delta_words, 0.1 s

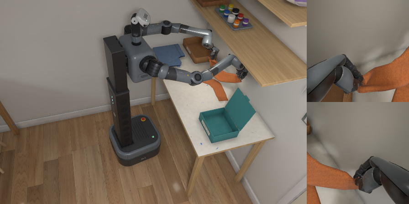R 709 1313 1473, -1 100 1, 82 0 57, 0, tips 15 46 120, 24 57 125, 6 54 124, -13 50 121. L 541 1315 1704, 0 100 -1, -81 -1 -58, 0, tips 15 -37 122, 23 -45 123, 6 -50 125, -13 -47 121. Base. Camera 1482, 2 74 67, 100 -2 0

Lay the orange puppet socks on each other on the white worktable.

R right 0t507530483i498477489m500488494r500501500 L right 0t507465481i498520488m500514492r500499500
